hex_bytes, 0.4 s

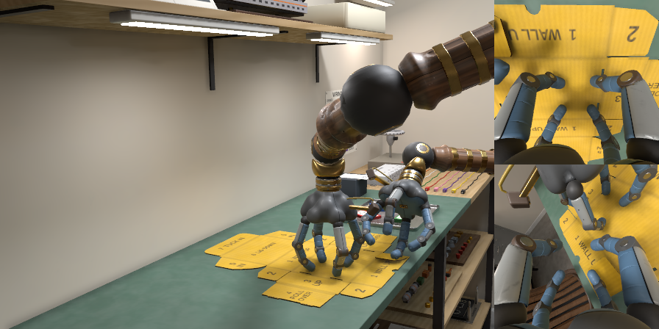R 336 410 1237, -42 62 -66, 33 79 52, 77, tips 0 -50 179, 49 0 179, -1 47 179, -49 0 179. L 181 452 1221, 0 100 -1, 22 -1 -98, 73, tips 0 48 178, 43 0 177, 0 -44 177, -44 0 177. Base. Camera 472, -1 17 99, 100 3 0

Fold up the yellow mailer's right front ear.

83978E63B7A47FC8059658008008008008008007FC81180F8008008007FE803800800800800986800800800800800800800800800800800800800800800
